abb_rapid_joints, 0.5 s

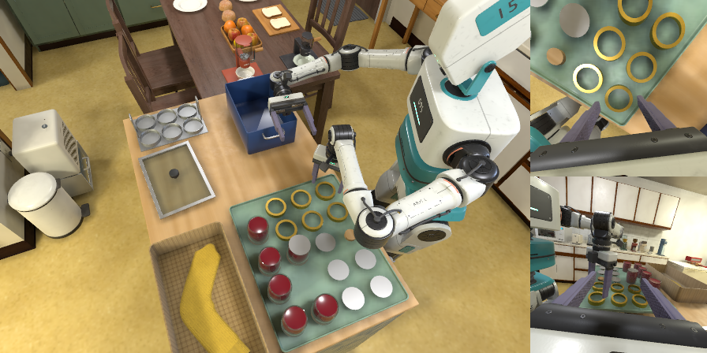R joints 68 29 -74 58 -23 82 -95, 501 -12 184, -33 94 -9, 94 33 0, 104. L joints 83 34 -87 115 -95 92 150, 384 106 60, 0 0 -100, 93 -36 0, 86. Torso joints 387. Base. Camera 553 795 1068, 4 -57 -82, -100 -8 0
T_ROB_R: MoveAbsJ [68.4,28.8,-74.1,57.7,-22.7,81.8,-95.4], vmax, fine, tool0;
T_ROB_R: g_MoveTo 104.0;
T_ROB_L: MoveAbsJ [83.2,34.0,-86.9,115.2,-95.5,91.8,149.9], vmax, fine, tool0;
T_ROB_L: g_MoveTo 86.2;
Set_torso [387.3];
Set_base [0.0,0.0,0.0];

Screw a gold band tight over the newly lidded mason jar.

T_ROB_R: MoveAbsJ [68.4,28.9,-74.1,57.7,-22.7,81.8,-95.4], vmax, fine, tool0;
T_ROB_L: MoveAbsJ [80.0,34.1,-89.0,114.3,-99.4,89.1,149.1], vmax, fine, tool0;
